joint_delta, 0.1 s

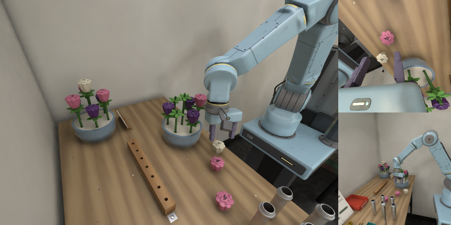R joints -18 26 -29 109 16 59 64, 534 5 141, 6 18 -98, 95 -32 0, 58. Torso joints 503. Base. Camera 870 260 482, -45 -71 -54, -85 52 3

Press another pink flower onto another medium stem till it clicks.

R481539494533590415578500 B500500500
